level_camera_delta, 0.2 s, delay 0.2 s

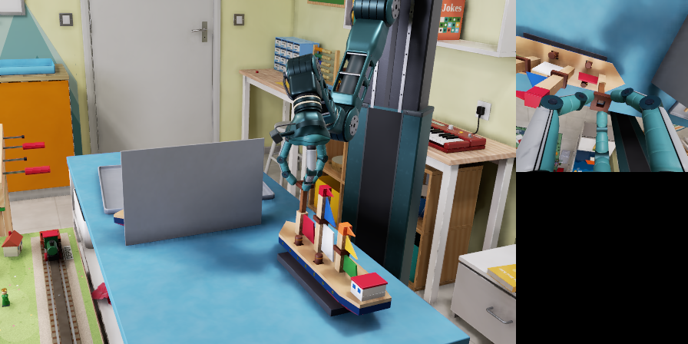R 117 429 1155, -1 100 3, -16 -3 99, 31, tips 0 -23 152, 21 12 152, -21 12 152. Base. Camera 624, 1 34 94, 100 -3 0

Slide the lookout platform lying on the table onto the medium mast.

R500504500500500500485t500508497i486492493m514496494 B500500500
